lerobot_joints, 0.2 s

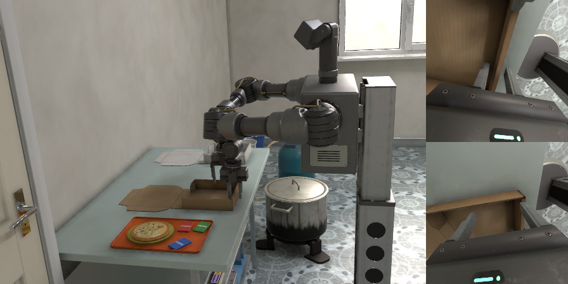R joints 88 31 -106 105 -71 -3 69, 477 -203 60, -4 6 -100, -100 -9 4, 95. L joints 85 -17 -109 79 -71 -1 99, 419 -103 34, 0 0 -100, -100 -2 0, 33. Torso joints 727. Base. Camera 40 1595 804, 25 -92 -29, -97 -24 -7
{"right_j1.pos": 87.9, "right_j2.pos": 31.0, "right_j3.pos": -106.0, "right_j4.pos": 105.4, "right_j5.pos": -71.4, "right_j6.pos": -2.8, "right_j7.pos": 68.6, "right_grip.pos": 87, "left_j1.pos": 85.5, "left_j2.pos": -17.5, "left_j3.pos": -109.5, "left_j4.pos": 79.3, "left_j5.pos": -71.3, "left_j6.pos": -1.0, "left_j7.pos": 98.5, "left_grip.pos": 30, "t1.pos": 726.5, "forward.pos": 0.0, "left.pos": 0.0, "turn_left.pos": 0.0}

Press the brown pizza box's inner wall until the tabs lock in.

{"right_j1.pos": 88.1, "right_j2.pos": 32.4, "right_j3.pos": -105.7, "right_j4.pos": 108.7, "right_j5.pos": -70.8, "right_j6.pos": -5.8, "right_j7.pos": 69.8, "right_grip.pos": 87, "left_j1.pos": 86.0, "left_j2.pos": -17.2, "left_j3.pos": -108.9, "left_j4.pos": 80.2, "left_j5.pos": -71.8, "left_j6.pos": -0.9, "left_j7.pos": 99.0, "left_grip.pos": 46, "t1.pos": 725.6, "forward.pos": 0.1, "left.pos": 0.0, "turn_left.pos": 0.0}
